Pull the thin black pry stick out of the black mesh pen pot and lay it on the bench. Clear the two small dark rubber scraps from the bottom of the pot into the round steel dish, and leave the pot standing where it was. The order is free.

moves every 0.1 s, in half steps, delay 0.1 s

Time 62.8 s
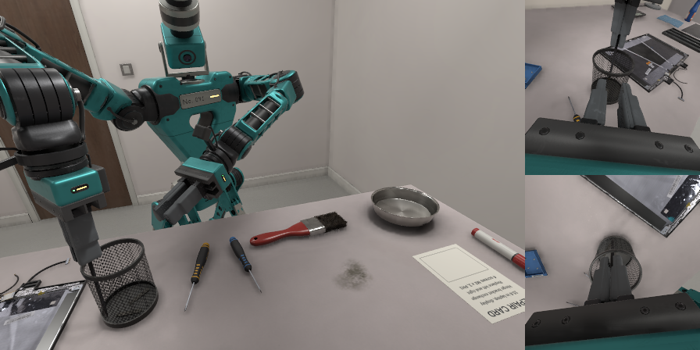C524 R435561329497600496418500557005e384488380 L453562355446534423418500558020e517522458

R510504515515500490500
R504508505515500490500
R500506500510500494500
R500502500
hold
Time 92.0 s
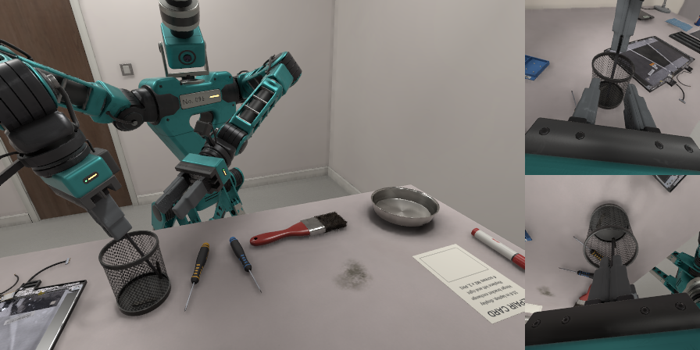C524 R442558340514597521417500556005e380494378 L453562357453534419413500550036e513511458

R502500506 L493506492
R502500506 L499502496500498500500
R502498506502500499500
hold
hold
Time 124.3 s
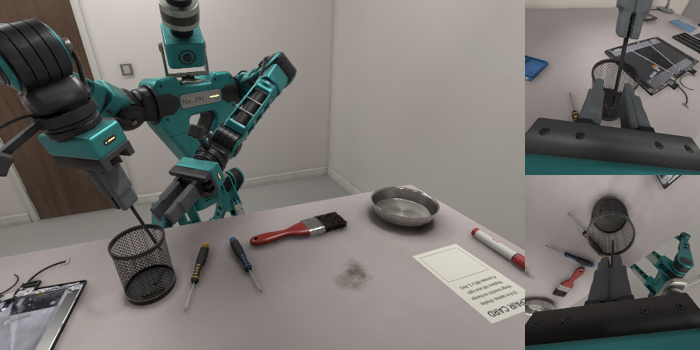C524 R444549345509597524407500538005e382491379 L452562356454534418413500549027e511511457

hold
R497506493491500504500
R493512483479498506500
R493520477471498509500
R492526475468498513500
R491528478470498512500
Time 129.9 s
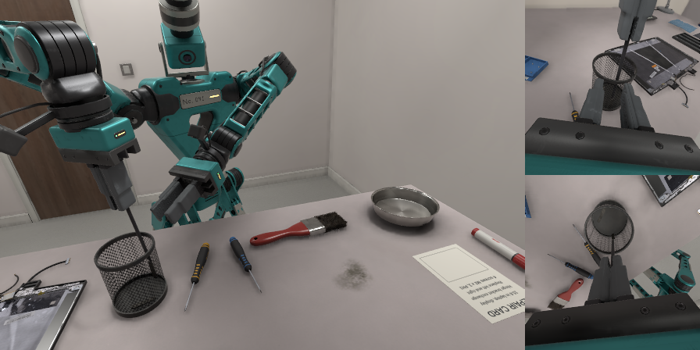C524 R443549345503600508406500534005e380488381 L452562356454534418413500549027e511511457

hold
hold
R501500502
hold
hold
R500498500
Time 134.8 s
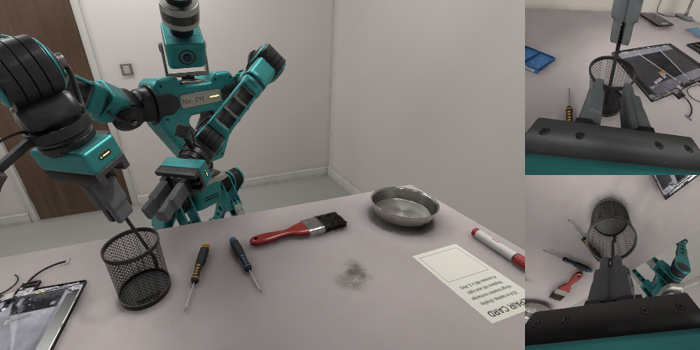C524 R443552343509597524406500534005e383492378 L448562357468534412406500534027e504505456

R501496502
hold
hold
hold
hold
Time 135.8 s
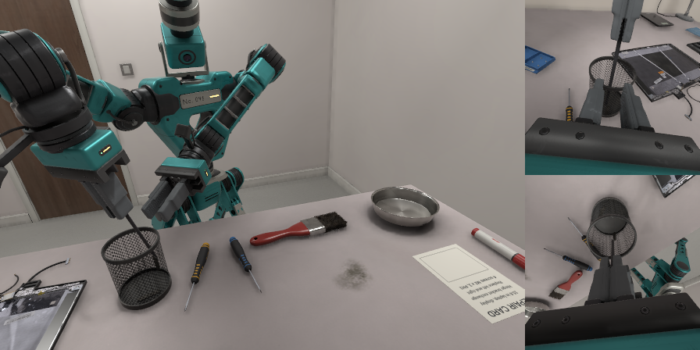C524 R443551343509597524406500534005e383491378 L448562357468534412406500534027e504505456

hold
hold
hold
hold
hold
hold
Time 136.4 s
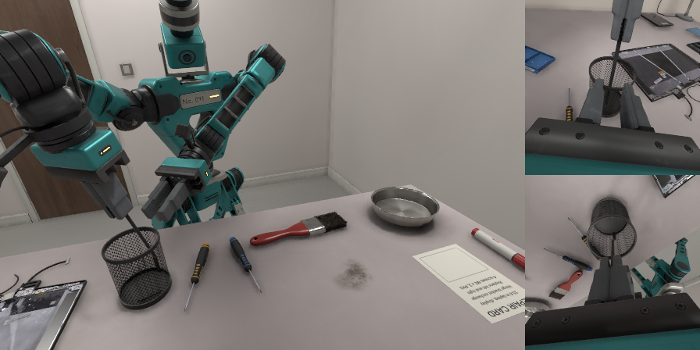C524 R443551343509597524406500534005e383491378 L448562357468534412406500534027e504505456

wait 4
R501500497500496500500
R500500494500492500500
R498504490500494500500
R496510489
R495518493
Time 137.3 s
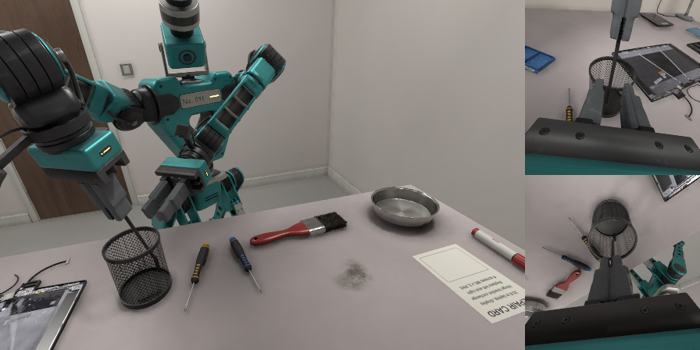C524 R443552341508597525405500530005e384492377 L448562357468534412406500534027e504505456

R493524499
R494526502
R499524503
R501514502
hold
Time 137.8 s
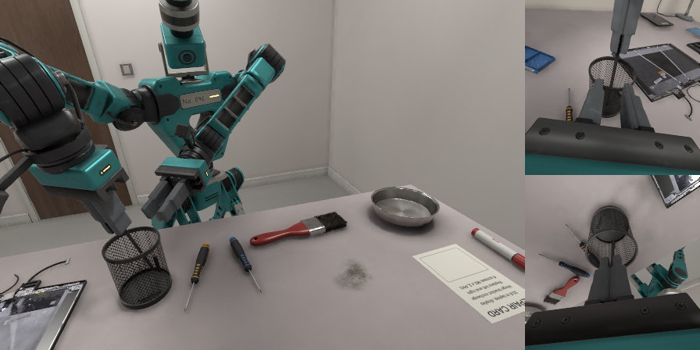C524 R442558341508597525405500531005e383494377 L448562357468534412406500534027e504505456

hold
R501504504e495508498 L499500507500498500500e503498501
R502508506 L499500513500496500500e503496503
R501506508 L499498518499494498500e506496504
R503502507 L499500518500494500500e506496504
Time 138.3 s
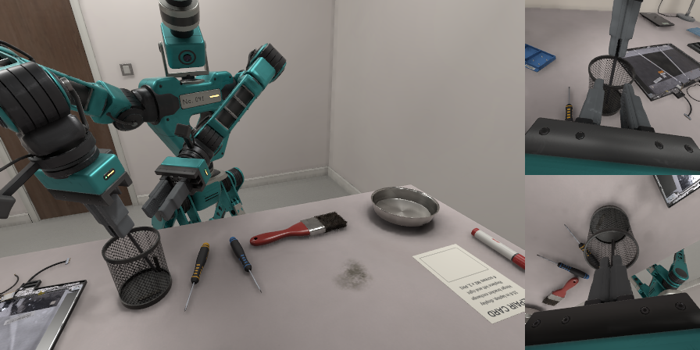C524 R442559342508597525405500531005e382495376 L448562359469534411405500532027e505505456

R503502507 L500500511e503496503
R501502508 Le503498501
R500498506
R502496506
R502494506
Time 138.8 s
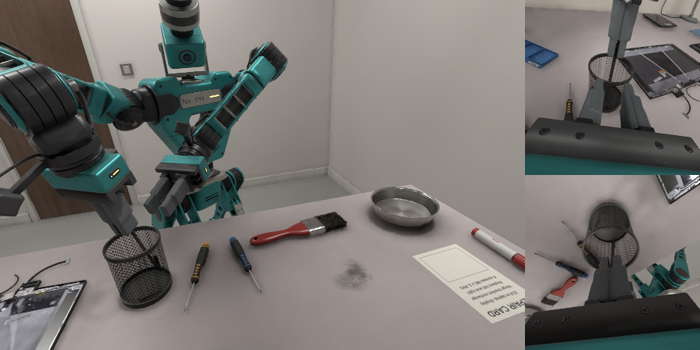C524 R442559344508597525405500531005e382495377 L448562361471534410405500530027e505504456

R501492504
R500490504
R501486504
R501486504
R501486504
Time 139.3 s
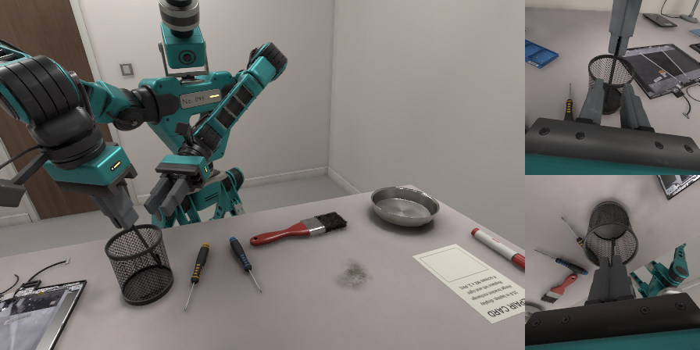C524 R443556345508597525405500531005e381493377 L448562361471534410405500530027e505504456

R500486504
R501486504
R501490502
R501494502
hold
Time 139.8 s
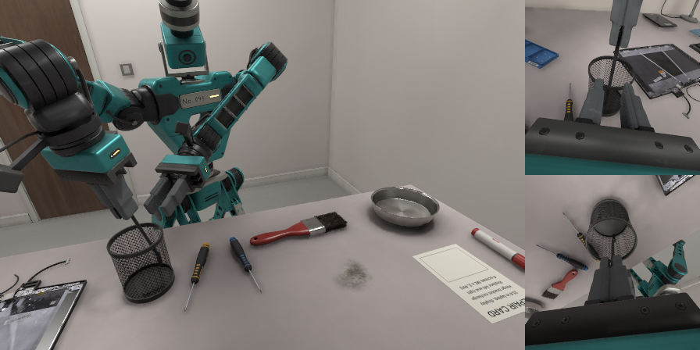C524 R443553346508597525405500531005e381492378 L448562361471534410405500530027e505504456

hold
hold
hold
R502502495500488500500
R503504492500478500500
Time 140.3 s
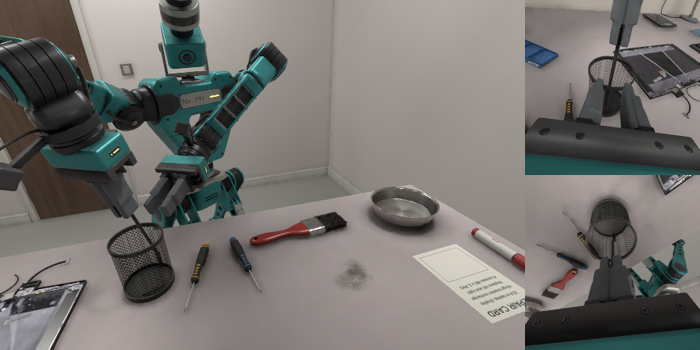C524 R443553346507597525404500527005e382492378 L448562361471534410405500530027e505504456

R502510495500484500500
R499514498
R498512501
R500508504
R500504506
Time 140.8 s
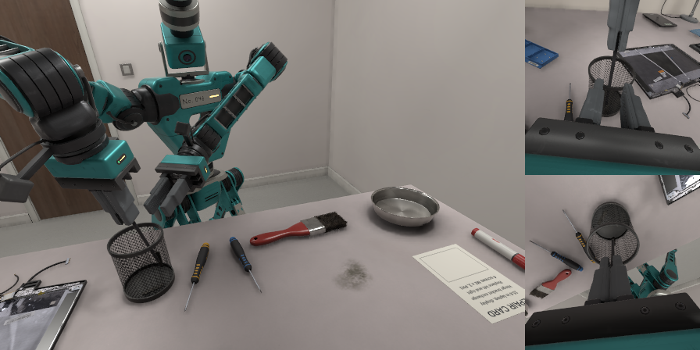C524 R443556346505597526402500520005e383493377 L448562361471534410405500530027e505504456

R500500506
R500500504
R498500505
R496498506
R495498504
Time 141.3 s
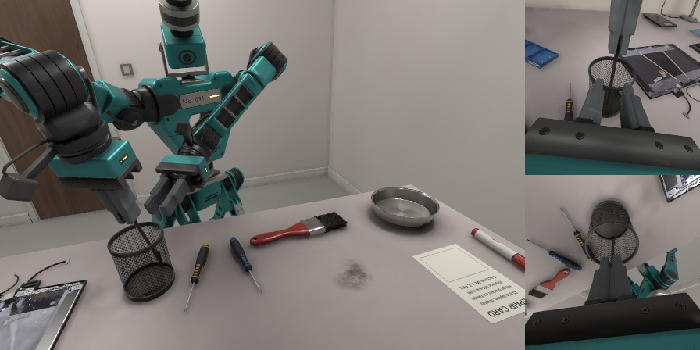C524 R443556347505597525402500520005e382493377 L448562361471534410405500530027e505504456

R495498504
R495498504
hold
hold
hold
R502502495499492498500
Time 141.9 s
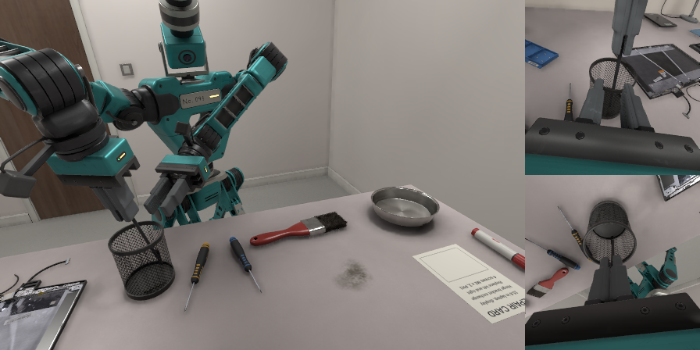C524 R442556348505597525402500520005e381493378 L448562361471534410405500530027e505504456

R503504492499482496500
R501506493499478492500
R500508496497478488500
R501510497494476485500
R503510501494472485500
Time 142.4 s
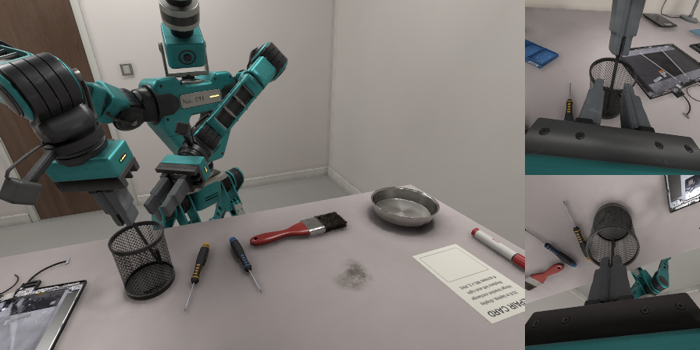C524 R442557346508597525400507503005e379496377 L448562361471534410405500530027e505504456

R504510505496472489500
R503508507496472491500
R502504506498474494500
R503500503499476498500
R503500501500476500500
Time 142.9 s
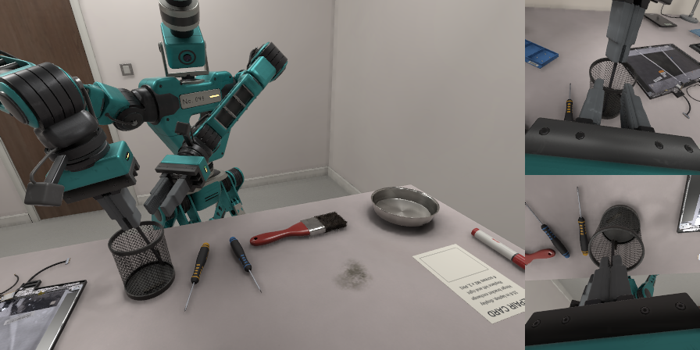C524 R443559348510597524404516476005e378497376 L448562361471534410405500530027e505504456

R501500502500474500500
R501500502500470500500e510508494
R500500500500468500500
R498500501500468500500
R501500502500468500500
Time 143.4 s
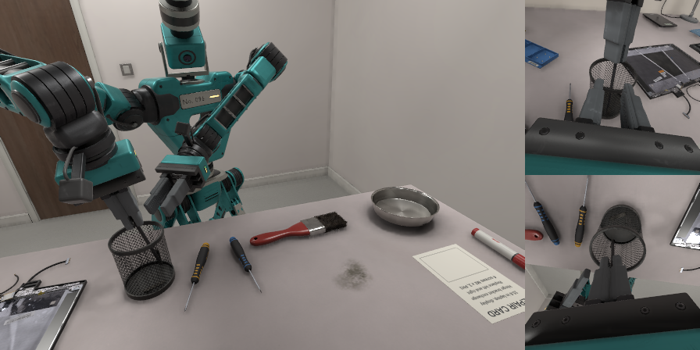C524 R443559348503597525415516451005e382498375 L448562361471534410405500530027e505504456

R501500502500466500500 L501500502
R500500500500466500500
R499500503500468500500
R501500502500468500500
R501500502500466500500
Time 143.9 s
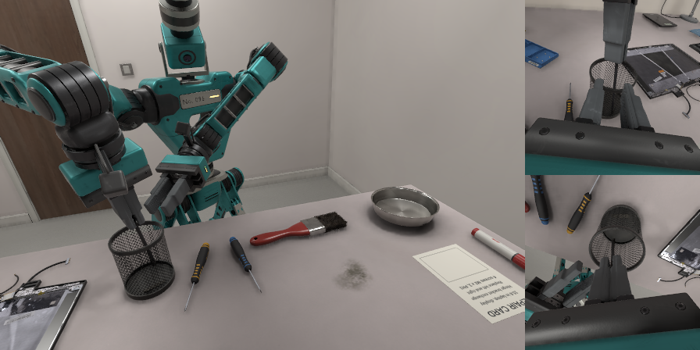C524 R443559348495597525435516426005e385497374 L448562361471534410405500530027e505504457

R500500500500466500500
R498500501500468500500
R498500501500468500500
R499500503500466500500
R501500502500466500500
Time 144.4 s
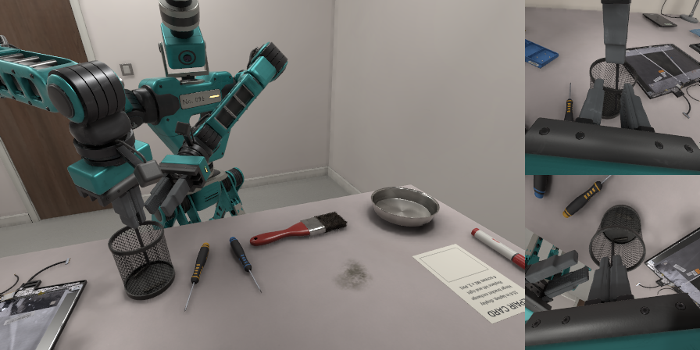C524 R443559349487597522462516409005e388496374 L448562361471534410405500530027e505504457

R500500500500468500500
R498500501500468500500
R498500501500466500500
R499500503500468500500
R500500500500472500500
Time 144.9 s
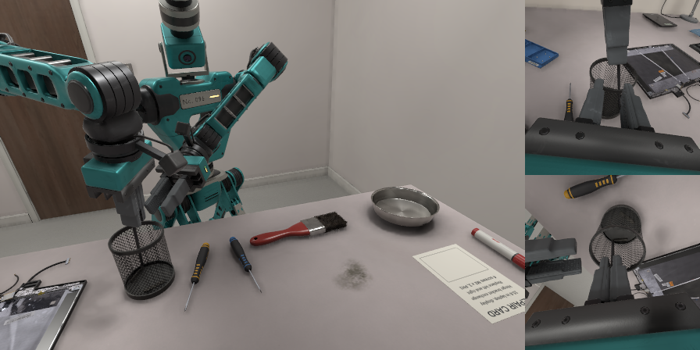C524 R443559349481597517493516402005e389496374 L448562361471534410405500530027e505504456

R500500500500478500500e501506497
R500500500500488500500
R498500501500496500500
hold
hold
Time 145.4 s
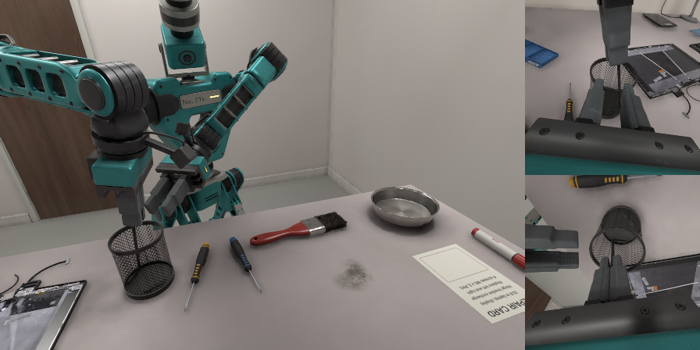C524 R443559349479597514507516401005e389496374 L448562361471534410405500531027e505504457

R497494499499504496500
R497488499494506491500
R501488504495510487500
R507490508497512486500
R508492510498512486500
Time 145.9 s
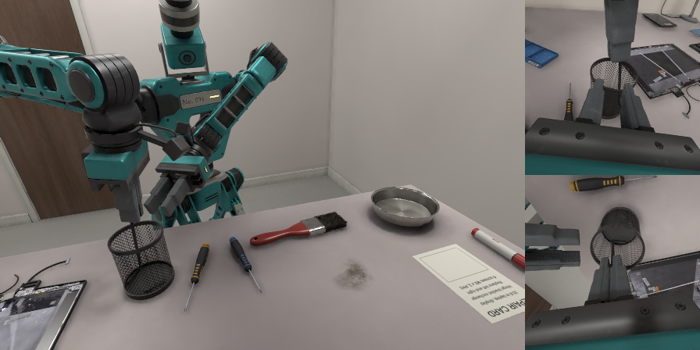C524 R443557350487598512502512401005e384497375 L448562361471534410405500531027e505504457

R505496513500514485500
R501500513498514486500
R498504512499512487500
R501504508501516491500
R504504505501520497500
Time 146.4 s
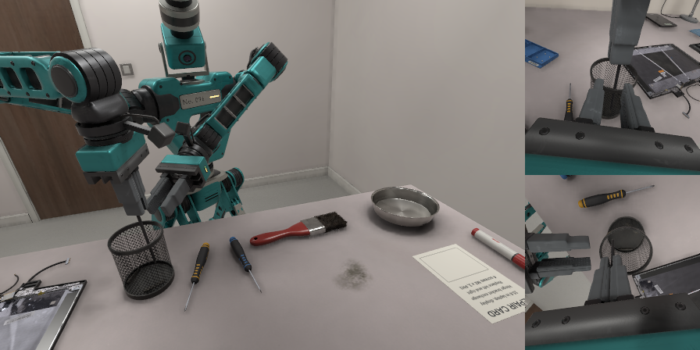C524 R444557353502599512489512401005e376500376 L448562361471534410405500531027e505504457

R512502504499518498500
R517500504499514496500
R519498503498512494500
R520500501498512494500
R521500498498514494500
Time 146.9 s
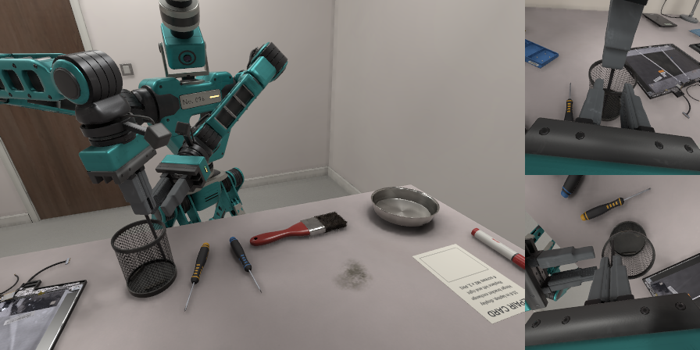C524 R448557354506599510476511404005e376499376 L448562361471534410405500530027e505504457

R520500496496514495500
R519498494496512495500
R519500493497512497500
R517500489495514498500
R516500487495514498500
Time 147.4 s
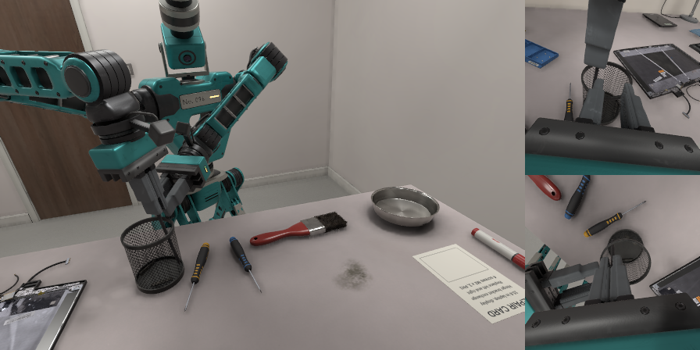C524 R453557352511599506464509407005e379498376 L448562361471534410405500530027e505504457

R516498485495512498500
R513500484494512500500
R510500483494514500500
R510500483496514500500
R507500480496514500500e509500496
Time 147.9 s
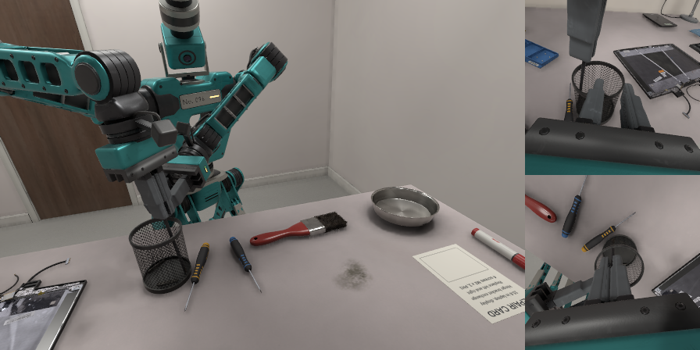C524 R457557348512599499453505412005e383495376 L448562361471534410405500530027e505504457

R505500481494514502500e511500496
R499496492500516506500
R491494506507520512500
R484496513511524517500
R481498516514524518500
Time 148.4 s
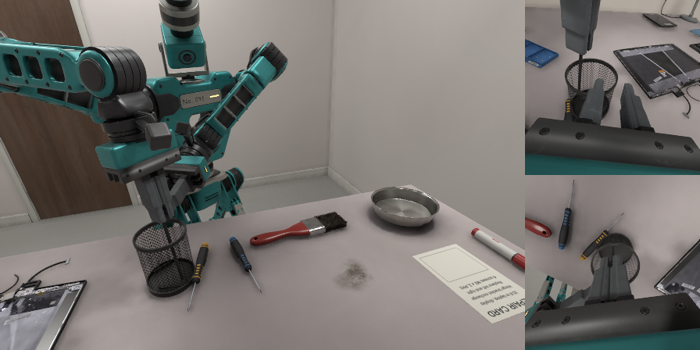C524 R456556346505600499438502421005e387493376 L448562361471534410405500530027e505504456

R481502516514522518500
R484504513510520515500
R492502507506512509500
hold
hold
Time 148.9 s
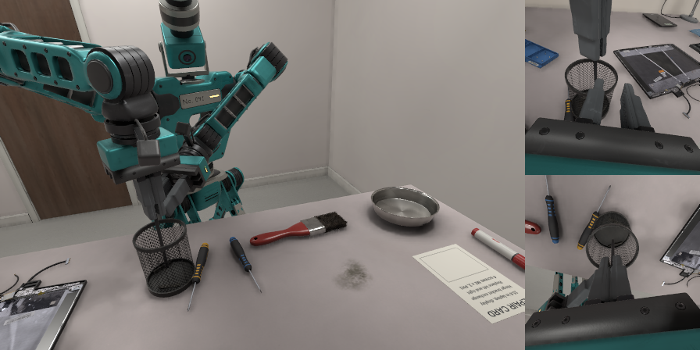C524 R453556349493599508426500433005e391492376 L448562361471534410405500530027e505504456

R491498506498504501500
R483498511496506500500
R482498514
R484500515497502499500
R489502511
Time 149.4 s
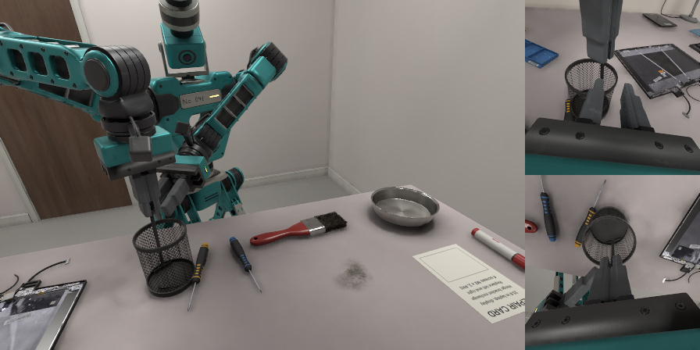C524 R449556352493600506424499435005e385492377 L448562361471534410405500531027e505504456

R493504505499500498500
R494508502499500498500
R497510503
R499506503497500497500
R499504503493500494500
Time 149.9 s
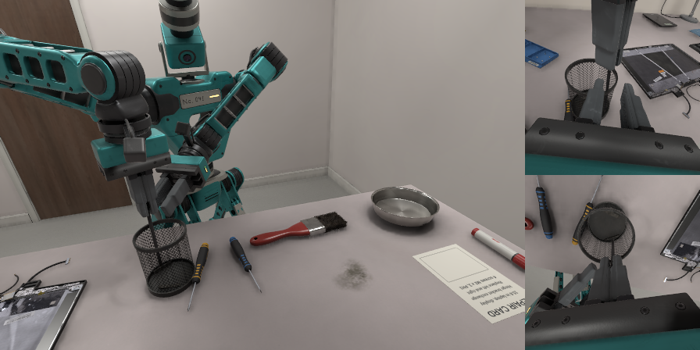C524 R448558353495600504424499435005e382493377 L448562361471534410405500530027e505504456

R498502501492500490500
R498502501492500490500
R501500497493500492500
R505500496493500494500
R508500493496500495500
